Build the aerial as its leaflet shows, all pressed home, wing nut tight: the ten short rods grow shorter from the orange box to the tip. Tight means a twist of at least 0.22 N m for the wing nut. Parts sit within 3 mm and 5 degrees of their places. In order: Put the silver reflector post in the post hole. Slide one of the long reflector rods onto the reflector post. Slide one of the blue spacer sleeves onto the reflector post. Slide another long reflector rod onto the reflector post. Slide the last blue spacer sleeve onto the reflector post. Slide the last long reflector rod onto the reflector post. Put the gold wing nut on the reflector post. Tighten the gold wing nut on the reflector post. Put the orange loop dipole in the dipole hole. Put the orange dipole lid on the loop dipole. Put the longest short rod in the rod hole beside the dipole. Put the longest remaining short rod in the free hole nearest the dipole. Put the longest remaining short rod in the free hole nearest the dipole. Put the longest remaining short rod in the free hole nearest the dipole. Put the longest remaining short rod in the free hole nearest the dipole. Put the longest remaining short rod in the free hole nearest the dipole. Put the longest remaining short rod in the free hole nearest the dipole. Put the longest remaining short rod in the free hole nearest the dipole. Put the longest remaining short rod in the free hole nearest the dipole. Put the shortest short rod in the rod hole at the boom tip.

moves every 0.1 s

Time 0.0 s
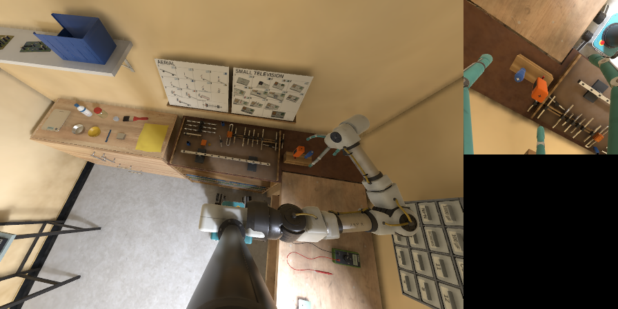C569 R622709333500600500401500510175t500404700i583548700m417548700e643652245

R499498499t500502500i498499500m502499500
Rt500508500i493496501m507496501
Rt500526505i476486506m524486506
R498499499t500531506i473484506m527484506
Rt500531504i473484504m527484504
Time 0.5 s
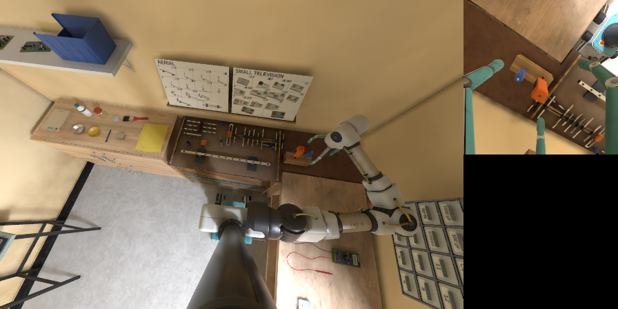C569 R622709333500600500401500510130t500429704i562536705m438536705e643652246

Rt500532501i472484501m528484501
Rt500526499i473484499m527484499
Rt500521497i473485497m527485497
Rt500514496i473485495m527485495
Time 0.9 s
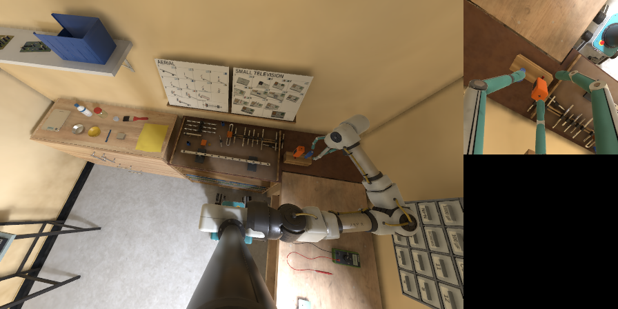C569 R622709333500600500401500510053t500464704i528516705m472516705e643652246

Rt500511496i480489495m520489495
hold
Rt500503498
Rt500501499
hold
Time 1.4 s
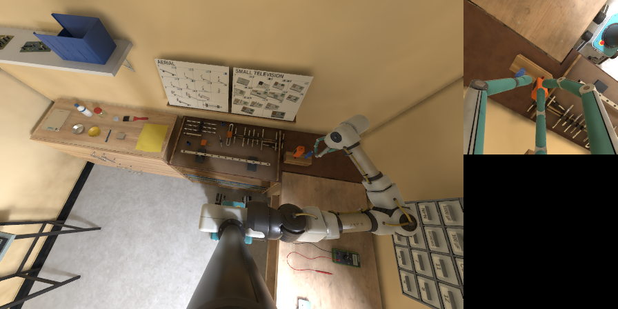C569 R622709333500600500401500510016t500476699i508505700m492505700e643652246

hold
hold
R498498499
R497497498
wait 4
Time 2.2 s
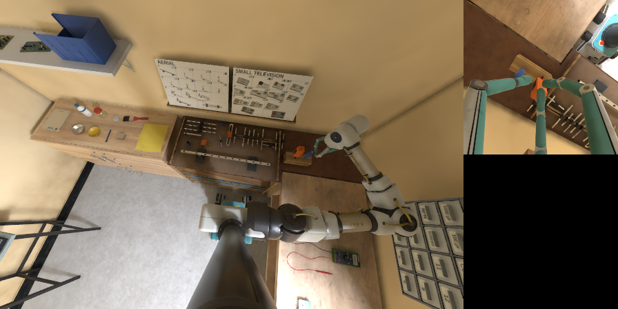C569 R622708333500600500401500510016t500476699i508505700m492505700e643652245

B499502500
B496510499
B491522497
B486535495
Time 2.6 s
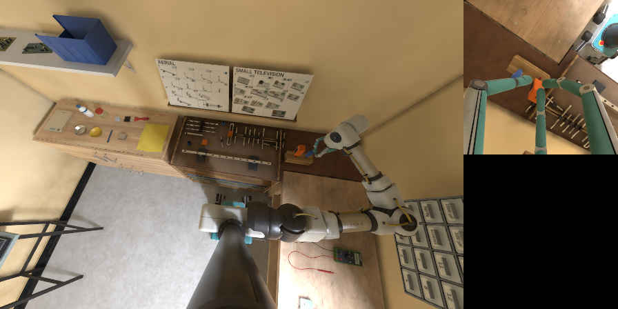C569 R619709333499600500401499510016t500476699i508505700m492505700e640652246

B481545494
B477554493
B475559492
B474562491
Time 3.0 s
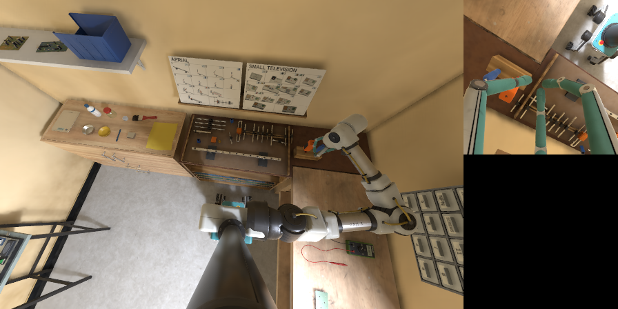C569 R618708333500600500400500510016t500476699i508505700m492505700e644652248

B474562491
B474560491
B476555492
B480548493
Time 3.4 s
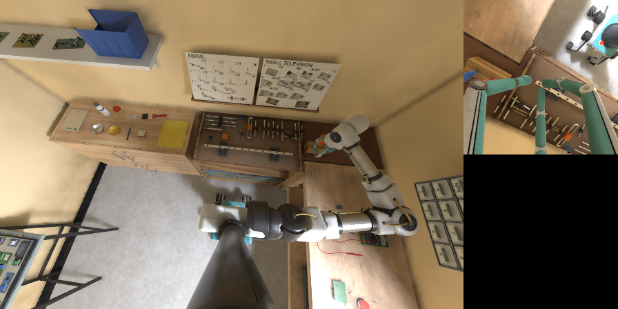C569 R622708333500600500401500510016t500476699i508505700m492505700e647652247

B484538495
B488527496
B493515498
hold
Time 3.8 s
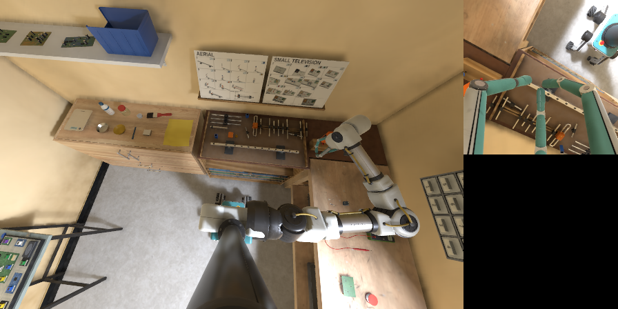C569 R625708333500600500401500510016t500476699i508505700m492505700e647652245

hold
hold
hold
hold
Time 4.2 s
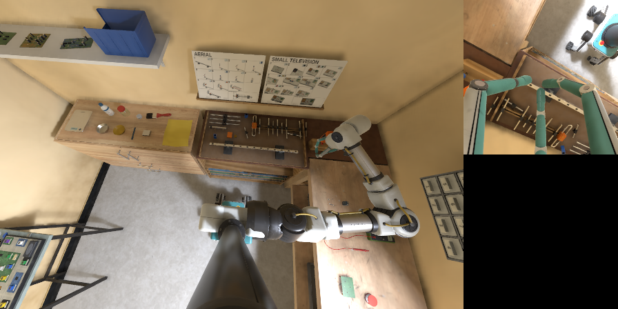C569 R622709333500600500401500510016t500476699i508505700m492505700e642652245

hold
hold
hold
hold
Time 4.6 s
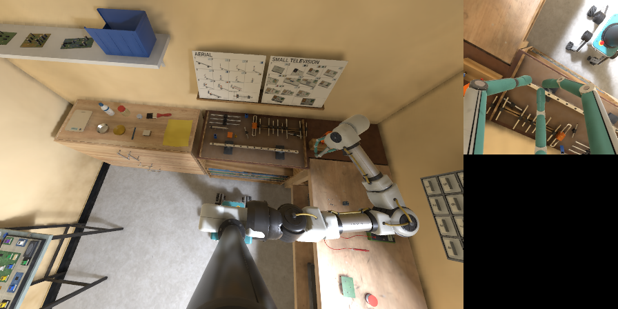C569 R622708333500600500401500510016t500476699i508505700m492505700e643652245

hold
hold
R499501499
R498505499e500507498
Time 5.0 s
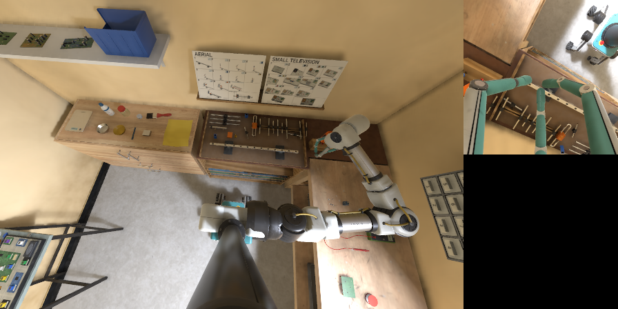C569 R622709333500600500401500510016t500476699i508505700m492505700e643652245

R498512499e500514498
R498518499e500522499
R499523499e500526498
R499528499e500530498
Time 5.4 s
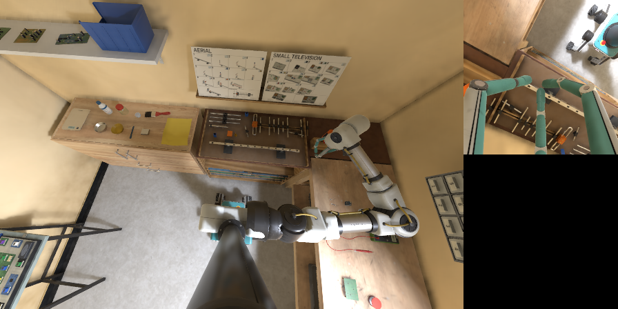C569 R622708333500600500401500510016t500476699i508505700m492505700e643652245

R499533499e500531497
R499536499e500530497
R499532499e500529498
R499530499e500528498
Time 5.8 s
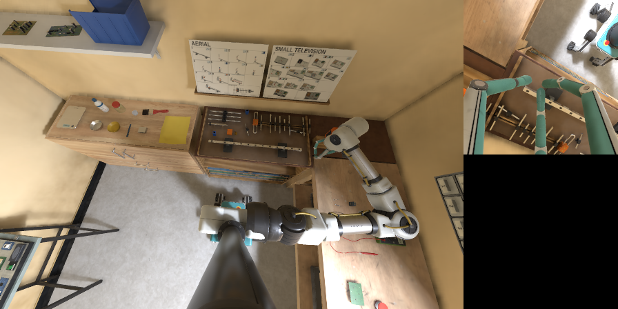C569 R622710331500600500401500510016t500476699i508505700m492505700e643651243

R499528499e500528498
R498528499e500527499
R498528499e500526499
R498528499e500526499
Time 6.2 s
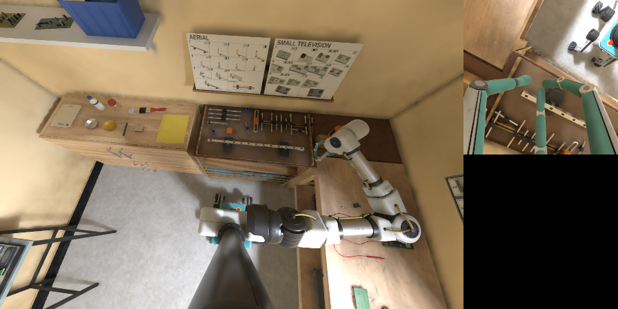C569 R621710328500600500401500510016t500476699i508505700m492505700e643651240

R499528499e500525499
R499526499e500525499
R499527500e501524499
R498527499499500500500e501523499
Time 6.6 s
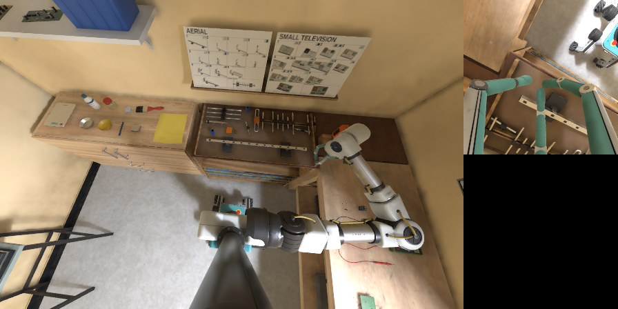C569 R621710324500600500401500510016t500476699i508505700m492505700e642652236

R498526499e500521499
R499524499e500519499
R499525499e500518497
R499525499e500518497
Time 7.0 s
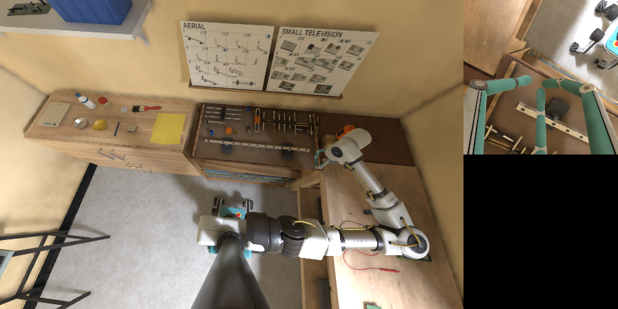C569 R620711317500600499401500510016t500476699i508505700m492505700e642649229

R498526500e500518497
R499525500e500516497
R498525500e500514497
R499522499e499510496
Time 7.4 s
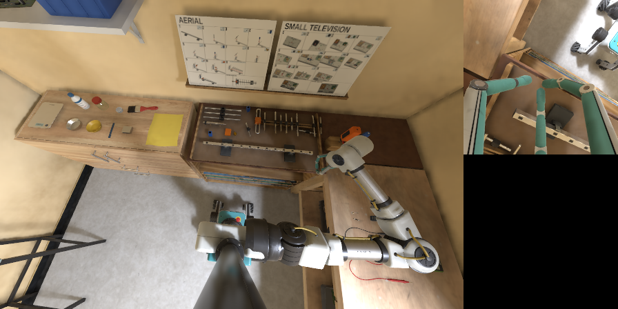C569 R619711308500600499401500510016t500476699i508505700m492505700e641646220

R499517498501500500500e498509495
R499511499
R499505499e499502496
Re499498498
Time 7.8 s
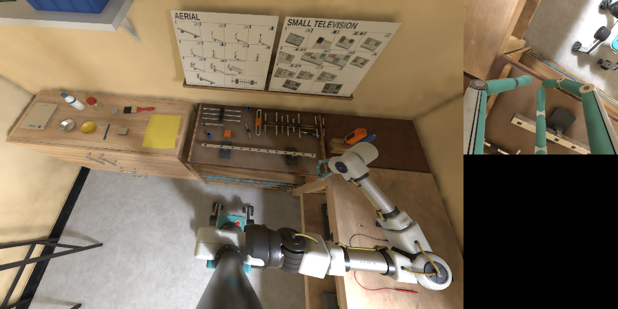C569 R619708302500600500401500510016t500476699i508505700m492505700e640642212

hold
hold
hold
hold
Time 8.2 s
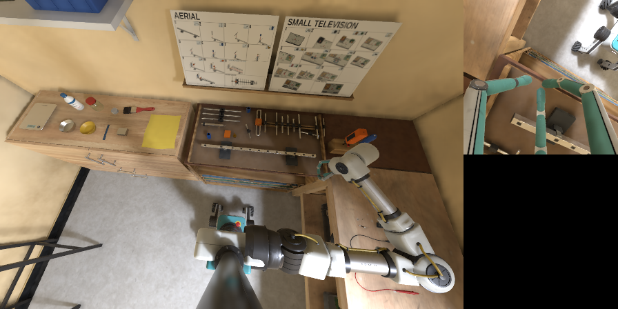C569 R619707301500600500401500510016t500476699i508505700m492505700e640641212

R487499506501496502500
R473499515502491504500
R455499525503485507500
R444499531504481509500
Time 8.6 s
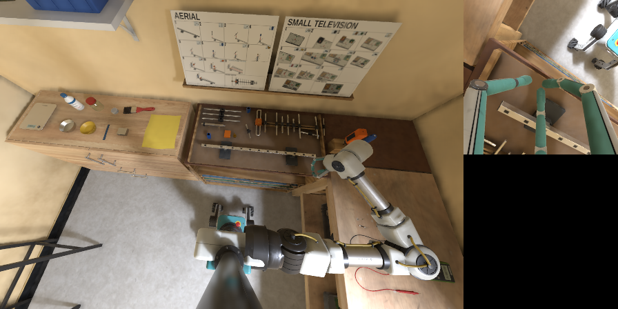C569 R609707306495600502400495499016t500476699i508505700m492505700e641647217

R437499534505479510500
R434499534506479510500
R432500534507479509500e488544553
R432500533508479509500e484540551
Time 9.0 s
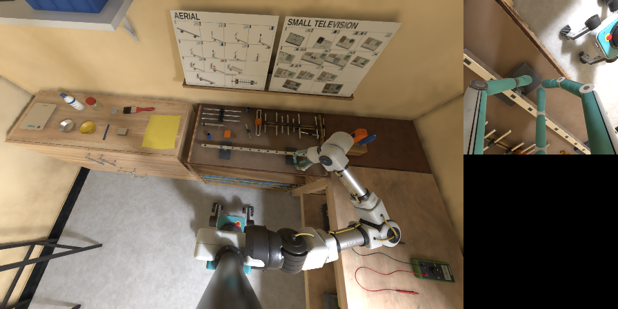C569 R590708317484599505404486477016t500476699i508505700m492505700e639666235

R432501533508479508500e481536551
R432501533508480508500
R432502534508480508500
R432502534509480508500
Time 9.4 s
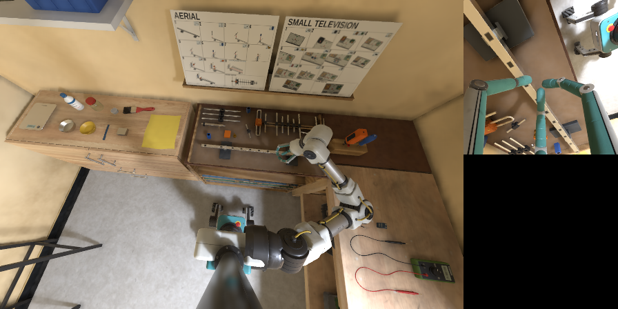C569 R563708330472596509416480450016t500476699i508505700m492505700e631678254

R431502534509480508500
R432502534509481507500
R432503535509481507500
R432504536510482506500
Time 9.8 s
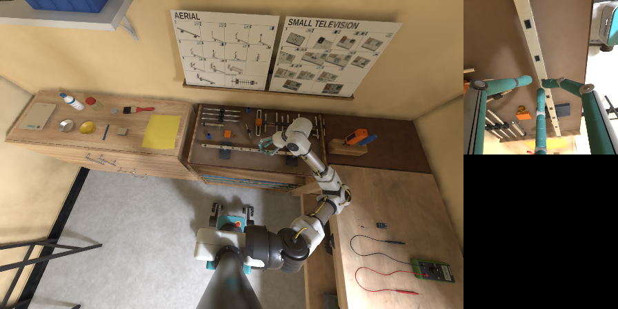C569 R540709342462592510431479430016t500476699i508505700m492505700e620687271

R432504537510482507500
R433504537510482506500
R433505538510482506500
R434506539510483506500
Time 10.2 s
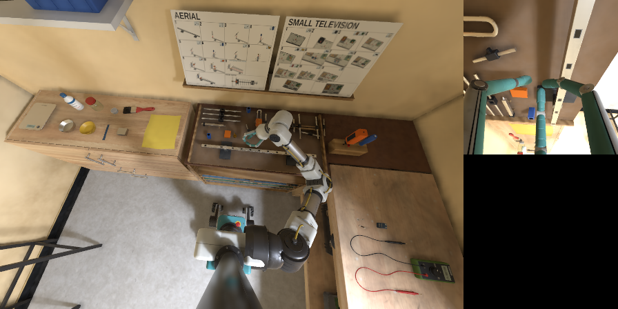C569 R517711355453588511449483415016t500476699i508505700m492505700e605692285

R434506540511483506500
R435506541510483507500
R435506542510483506500
R436507544510484506500
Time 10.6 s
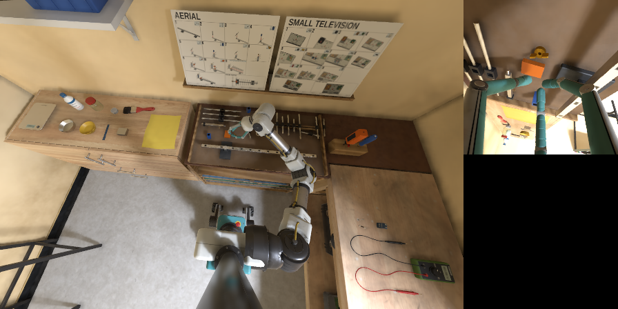C569 R498713367445583510467489406016t500476699i508505700m492505700e588693296

R437507545510484506500
R441507545510485506500
R450506539508488505500
R462505531506491504500
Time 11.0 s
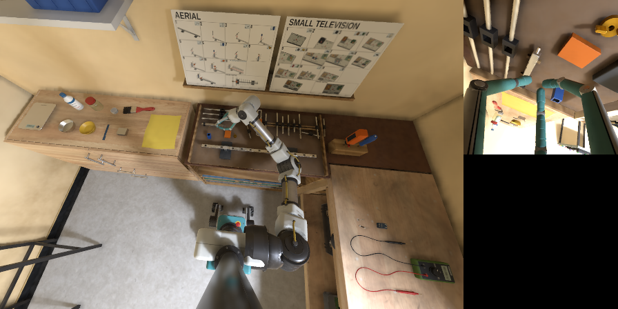C569 R476715384438578507486498401016t500476699i508505700m492505700e570690305

R478502518504495503500
R490501508
hold
hold
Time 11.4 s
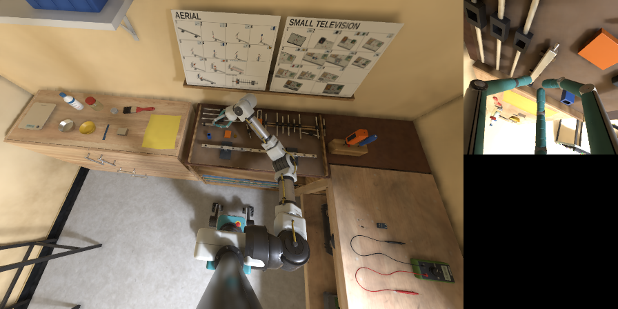C569 R472716387436577506490500401016t500476699i508505700m492505700e565688307

hold
Rt500498500
hold
Rt500498500
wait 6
R496510500
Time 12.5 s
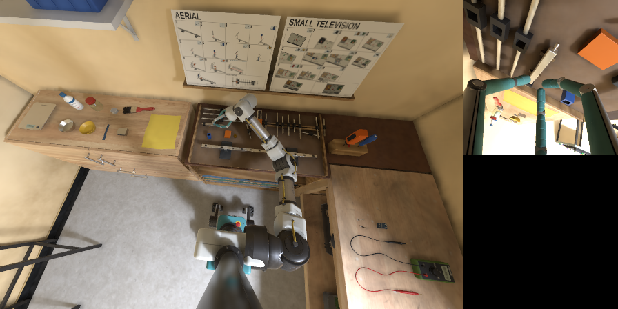C569 R472716387436577507489500401017t500473699i508505700m492505700e565688307

R493520502
R491528502
R491525502
R493516500
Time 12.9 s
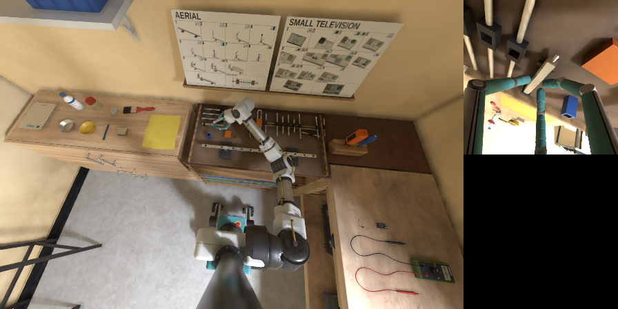C569 R470724388436576506490500401017t500473699i508505700m492505700e562691306

hold
hold
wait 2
Rt500505500i495497500m505497500
hold
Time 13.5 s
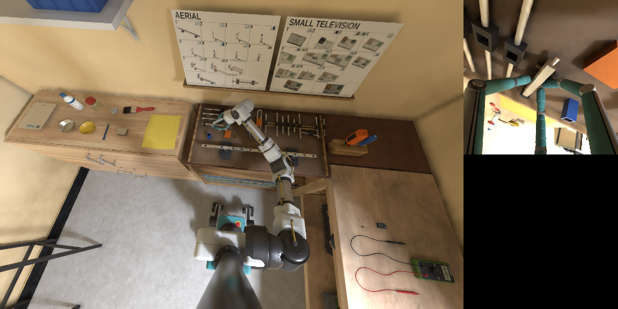C569 R469725388436577507489500401015t500474699i507504700m493504700e562692306

Rt500505500i495497500m505497500
Rt500501500
Rt500512496i484491492m516491492
Rt500524491i470483482m530483482
